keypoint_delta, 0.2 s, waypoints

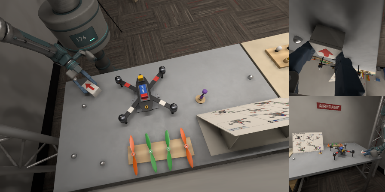R -388 652 428, 59 68 -43, 59 -1 80, 58. Base. Camera 684, -11 89 45, 99 12 0

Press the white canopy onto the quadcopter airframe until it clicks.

R503481499504500506494500490 B500500500
